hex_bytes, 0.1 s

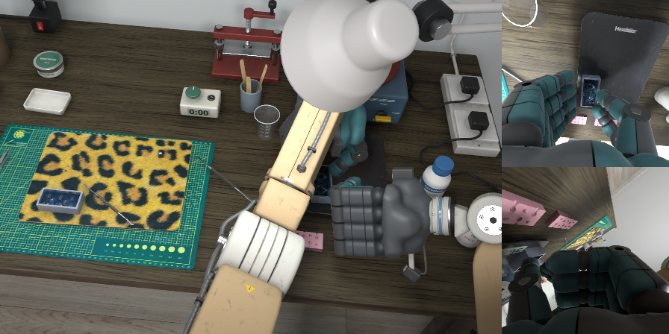R 150 746 471, -89 37 25, -42 -52 -74, 50, tips 0 -106 175, 43 -29 118, 14 -29 118, -14 -29 118, -43 -29 118. L 160 781 595, -1 100 0, 100 1 4, 41, tips 0 35 181, 43 -31 184, 14 -31 184, -14 -31 184, -43 -31 184. Camera 855, 3 80 60, 100 -4 0

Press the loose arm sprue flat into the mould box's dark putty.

8008007FF800800800AC28008008008008008008008008008008008008008008008187CD8198047FE850BDB800800800800800800800800800800800800800800800
